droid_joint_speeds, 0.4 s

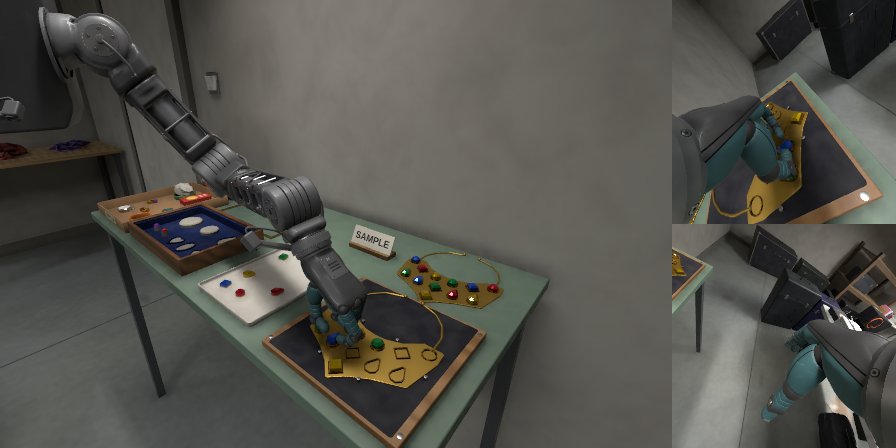R joints 23 -4 -57 120 -15 -115 49, 383 69 203, 0 0 -100, 100 0 0, 96, tips 15 -12 123, 21 106 124, 4 106 125, -13 107 122. L joints 10 33 3 84 23 -62 16, 567 502 22, -1 0 -100, -94 -34 1, 11, tips 17 -28 107, 18 -63 108, 6 -45 63, -11 -43 56. Torso joints 440. Base. Camera 948 322 394, -83 40 -39, 44 90 -2

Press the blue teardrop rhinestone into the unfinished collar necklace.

[0.00, 0.00, 0.00, 0.00, 0.00, 0.00, 0.00, 0.00, 0.000, 0.000, 0.000, 0.000, 0.000, 0.000, 0.000, 0.000, 0.000, 0.000, 0.000, 0.000, 0.00, 0.01, 0.01, 0.03, 0.00, -0.03, 0.01, 0.88, 0.000, -0.003, -0.002, 0.001, -0.002, -0.003, 0.000, 0.002, 0.023, 0.003, 0.008, 0.022, 0.000, 0.000, 0.000, 0.000]
